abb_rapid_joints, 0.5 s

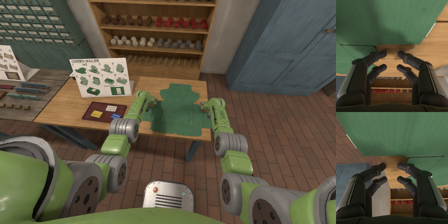R joints 3 18 40 18 15 -48 -80, 723 -223 25, 57 0 -82, 2 100 1, 24, tips 18 -20 146, 18 20 146, -18 20 147, -18 -20 147. L joints 3 21 41 13 16 -47 -83, 728 218 25, 56 -1 -83, 2 100 -1, 23, tips 18 20 146, 18 -20 146, -18 -20 147, -18 20 147. Torso joints 753. Base. Camera 103 9 809, 56 7 -82, 12 -99 0
T_ROB_R: MoveAbsJ [2.8,17.9,40.4,17.8,14.8,-48.4,-80.3], vmax, fine, tool0;
T_ROB_R: g_MoveTo 23.5;
T_ROB_R: Set_thumb [18.3,-19.8,146.4];
T_ROB_R: Set_index [18.4,19.7,146.4];
T_ROB_R: Set_middle [-18.4,19.7,146.7];
T_ROB_R: Set_ring [-18.4,-19.7,146.7];
T_ROB_L: MoveAbsJ [2.6,20.7,40.6,12.7,15.6,-46.6,-83.2], vmax, fine, tool0;
T_ROB_L: g_MoveTo 23.3;
T_ROB_L: Set_thumb [18.3,19.6,146.5];
T_ROB_L: Set_index [18.4,-19.7,146.5];
T_ROB_L: Set_middle [-18.4,-19.9,146.8];
T_ROB_L: Set_ring [-18.4,19.9,146.8];
Set_torso [753.2];
Set_base [0.0,0.0,0.0];

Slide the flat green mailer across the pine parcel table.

T_ROB_R: MoveAbsJ [2.0,9.1,49.6,19.8,15.9,-55.9,-76.9], vmax, fine, tool0;
T_ROB_R: g_MoveTo 24.7;
T_ROB_R: Set_thumb [18.4,-20.2,146.6];
T_ROB_R: Set_index [18.4,20.0,146.8];
T_ROB_R: Set_middle [-18.4,20.0,146.8];
T_ROB_R: Set_ring [-18.4,-20.0,146.8];
T_ROB_L: MoveAbsJ [1.9,11.2,48.1,18.9,16.8,-56.0,-78.4], vmax, fine, tool0;
T_ROB_L: g_MoveTo 24.7;
T_ROB_L: Set_thumb [18.4,19.7,146.6];
T_ROB_L: Set_index [18.4,-19.9,147.0];
T_ROB_L: Set_middle [-18.4,-19.9,147.0];
T_ROB_L: Set_ring [-18.4,19.8,147.0];
Set_base [0.0,0.2,0.0];
